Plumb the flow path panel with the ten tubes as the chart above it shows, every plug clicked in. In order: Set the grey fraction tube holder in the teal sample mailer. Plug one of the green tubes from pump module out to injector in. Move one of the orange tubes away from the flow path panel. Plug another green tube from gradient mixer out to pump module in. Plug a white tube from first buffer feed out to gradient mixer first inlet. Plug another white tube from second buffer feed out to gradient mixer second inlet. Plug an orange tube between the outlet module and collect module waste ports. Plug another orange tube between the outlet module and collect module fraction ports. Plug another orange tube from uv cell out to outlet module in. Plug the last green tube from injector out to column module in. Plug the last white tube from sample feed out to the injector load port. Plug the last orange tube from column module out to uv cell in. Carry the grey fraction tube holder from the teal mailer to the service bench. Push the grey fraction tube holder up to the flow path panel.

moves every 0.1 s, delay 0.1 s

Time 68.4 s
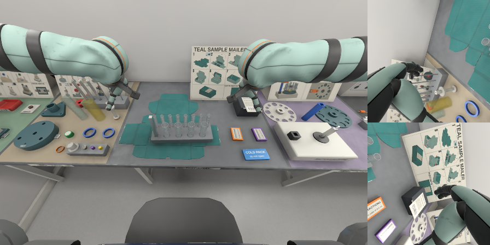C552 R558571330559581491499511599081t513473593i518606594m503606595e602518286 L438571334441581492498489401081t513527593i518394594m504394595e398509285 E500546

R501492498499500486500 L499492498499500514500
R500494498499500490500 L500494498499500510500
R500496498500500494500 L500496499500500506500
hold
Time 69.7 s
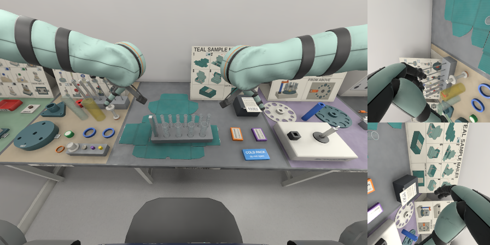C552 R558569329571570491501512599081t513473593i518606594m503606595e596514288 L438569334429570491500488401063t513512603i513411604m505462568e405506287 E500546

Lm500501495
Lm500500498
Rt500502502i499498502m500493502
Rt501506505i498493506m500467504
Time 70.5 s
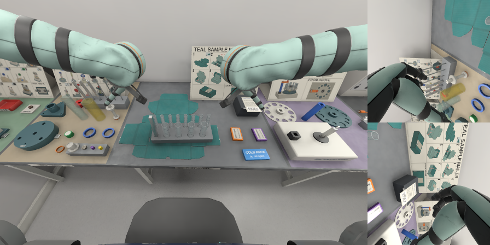C552 R558569329571570491501512599067t514486602i513591603m504541574e596514288 L438569334429570491500488401061t513510603i513411604m505463563e405506287 E500546

Rt499503501m501496490
Rm501499494
hold
B500498500
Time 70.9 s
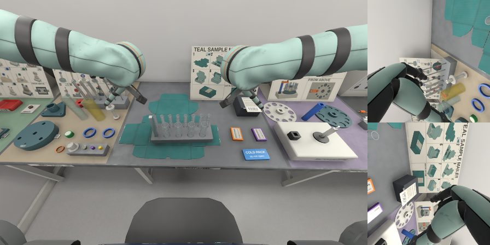C552 R558569329571570491501512599061t513489603i513589604m505537563e596514288 L438569334429570491500488401061t513510603i513411604m505463563e405506287 E500546

B500495500
B501491500
L502498498 B501486500
B501482500
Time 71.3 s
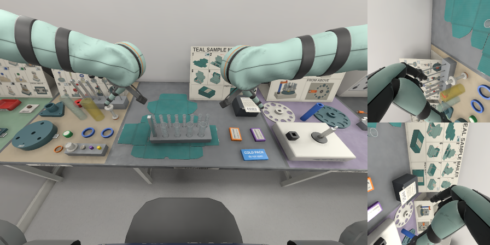C552 R559569329571570491501512599061t513489603i513589604m506537562e596514288 L438569333429570491500488401061t513510603i513411604m505463563e404506287 E500546

B501479500
B502476500
B502472499
B502468499
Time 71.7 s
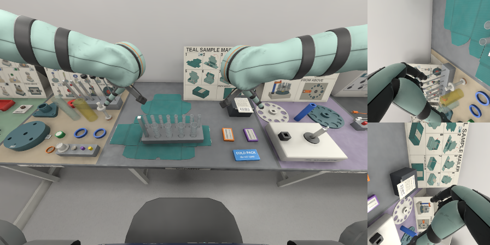C552 R559569329571570491501512599061t513489603i513589604m506537562e596514288 L438569333429570491500488401061t513510603i513411604m505463563e405506287 E500546

B502464500
R503499499 B502461500
B503458500
B503455499
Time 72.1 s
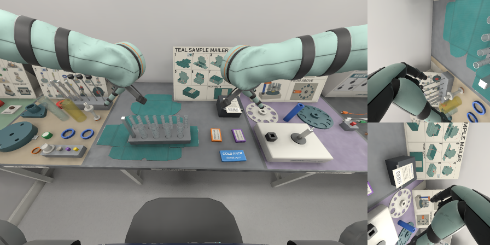C552 R559569329571570491501512599061t513489603i513589604m506537562e594514288 L438569333429570491500488401061t513510603i513411604m505463563e402506287 E500546

B503452499
B503449500
B504446500
B504443499
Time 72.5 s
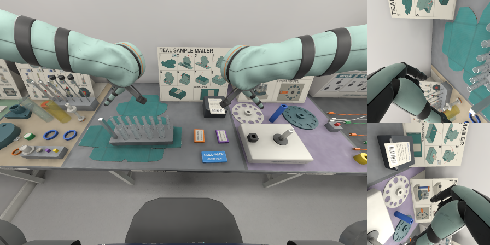C552 R559569329571570491501512599061t513489603i513589604m506537562e593514288 L438569333429570491500488401061t513510603i513411604m505463563e402506287 E500546

B504441499
B504439500
B504436500
B504434499
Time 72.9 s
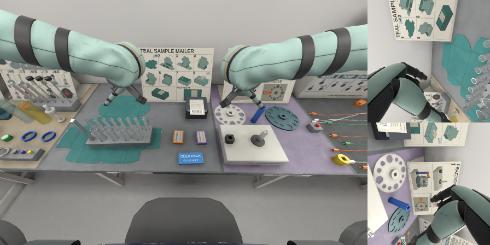C552 R559569329571570491501512599061t513489603i513589604m506537562e596514288 L438569333429570491500488401061t513510603i513411604m505463563e405506287 E500546

B504433499
B504432499
B504430499
B505428500
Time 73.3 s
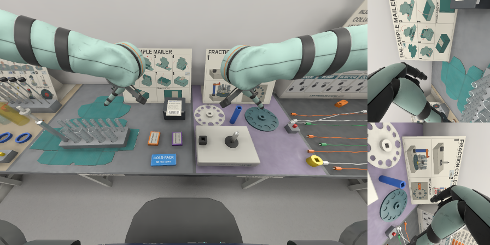C552 R559569329571570491501512599061t513489603i513589604m506537562e592514288 L438569333429570491500488401061t513510603i513411604m505463563e401506287 E500546

B505427500
B505427499
B505427499
B505426499
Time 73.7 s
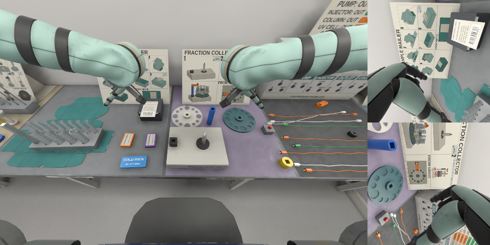C552 R559569329571570491501512599061t513489603i513589604m506537562e592514288 L438569333429570491500488401061t513510603i513411604m505463563e400506287 E500546

B504425499
B504425500
B505426500
B505426499
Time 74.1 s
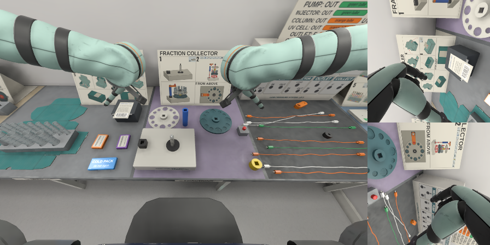C552 R558569329571570491501512599061t513489603i513589604m506537562e591514288 L438569333429570491500488401061t513510603i513411604m505463563e400506287 E500546

B505427499
B505427499
B504429499
B504430500
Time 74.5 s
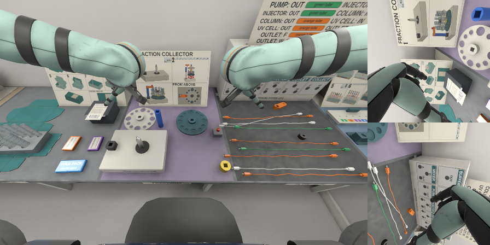C552 R558569329571570491501512599061t513489603i513589604m506537562e592514288 L437569333429570491500488401061t513510603i513411604m505463563e400506286 E500546

L499498498500500500500 B504431500
B504432499
B504435499
B505437499
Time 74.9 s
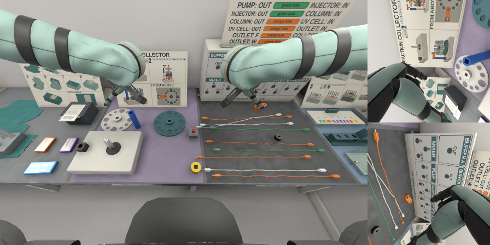C552 R558569329571570491501512599061t513489603i513589604m506537562e592514288 L437569334429570491500488401061t513510603i513411604m505463563e400506287 E500546

B504438500
B504441500
B504444499
B503446499
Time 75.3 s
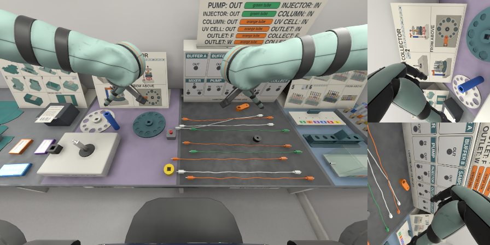C552 R558569329571570491501512599061t513489603i513589604m506537562e595514288 L437569333429570491500488401061t513510603i513411604m505463563e404506287 E500546

B503448500
B503452500
B503455499
B503458499
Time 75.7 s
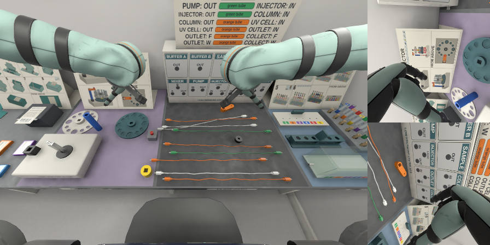C552 R558569329571570491501512599061t513489603i513589604m506537562e595514288 L437569334429570491500488401061t513510603i513411604m505463563e404506287 E500546

B503461500
B502464500
B502468500
B502472500
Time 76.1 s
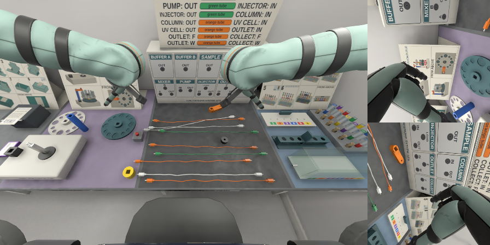C552 R558569329571570491501512599061t513489603i513589604m506537562e593514288 L437569333429570491500488401061t513510603i513411604m505463563e402506287 E500546

B501475500
B501479500
B501483500
B501486500
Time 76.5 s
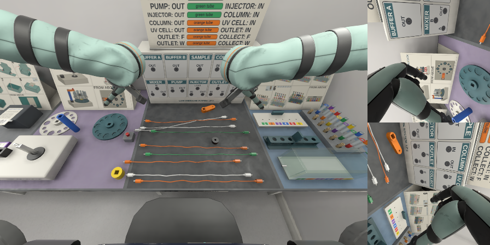C552 R558569329571570491501512599061t513489603i513589604m506537562e595514288 L437569333429570491500488401061t513510603i513411604m505463563e404506287 E500546

B501490500
B501494500
hold
hold
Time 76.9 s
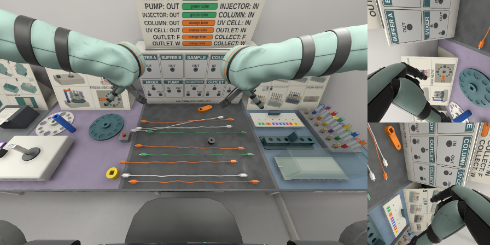C552 R558569329571570491501512599061t513489603i513589604m506537562e595514288 L437569333429570491500488401061t513510603i513411604m505463563e404506287 E500546

hold
hold
hold
hold
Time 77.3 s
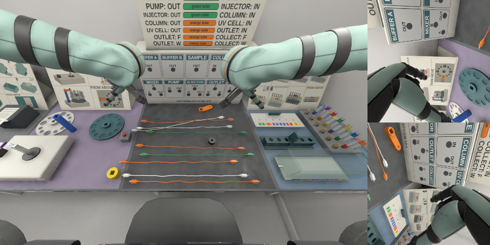C552 R559569329571570491501512599061t513489603i513589604m506537562e596514288 L438569334429570491500488401061t513510603i513411604m505463563e405506287 E500546

R502504500t500508501i500497501 L502504499t499497501i500508501
R504511500t500511499i500492501 L504511500t499492501i500513495
R508523501t500514493i500489497 L507522501t500490497i500515489
R511534503t500513487i500488491 L509533502t500488491i500512487
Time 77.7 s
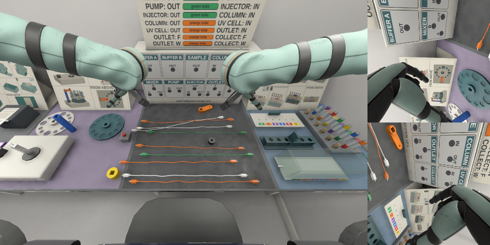C552 R561577330571570491501512599042t513503600i513578603m506537562e597518289 L440577334429570491500488401043t513501603i513428597m505463563e407509290 E500546

R514542504t500510488i500488487 L512541503500501500500t500489488i500510492
R516546505t500510493i500490490 L514546504t500490489i501510497
R517548505t501509497i501490495 L515548503t501488493
R516548504500500501500t500506499i501491499 L514548502500501499500t501490497i501505500
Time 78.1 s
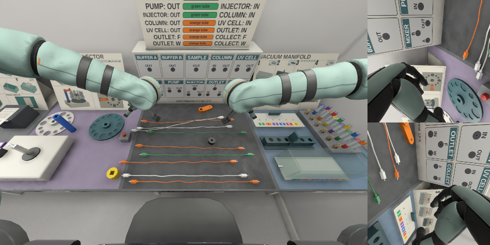C552 R567595332571570490501512599025t513514591i513566592m506537562e601531291 L445595336429569491500487401026t513489592i514438592m505463563e415519299 E500546

R515547503i501495500 L514548502t500494499i500504500
R515546503500500500500i501495500 L513547503i500503500e516540515
R514543504t500501500 L512543503
R512537503t500502500i500498500 L510537502500501499500t500499500
